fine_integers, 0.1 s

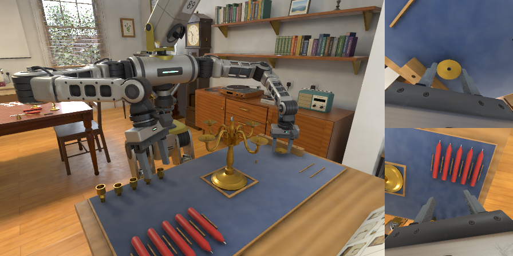R 457 -241 1014, 17 11 -98, 46 -89 -2, 69. L 407 401 863, -9 9 -99, -71 -70 0, 55. Base. Camera 941 -453 1316, -78 52 -35, 56 83 -1
45724,-24137,101353,-29792,-7197,-2935,6869,40705,40136,86281,-28509,11865,1775,5467,0,0,0

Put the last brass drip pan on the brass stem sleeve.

45726,-24145,101350,-29789,-7194,-2922,6868,40683,38079,89864,-28233,12458,1755,4467,-5,-4,-1
